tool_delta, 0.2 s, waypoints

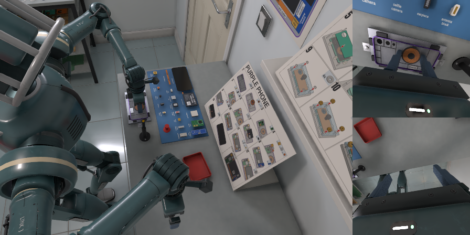R 8 723 219, 0 100 0, 22 0 -98, 110. L -132 980 737, 0 100 1, 21 1 -98, 49. Base. Camera 1004, 3 82 57, 100 -4 0

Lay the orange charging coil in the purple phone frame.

R500500500 L500500501500500499505 B500500500
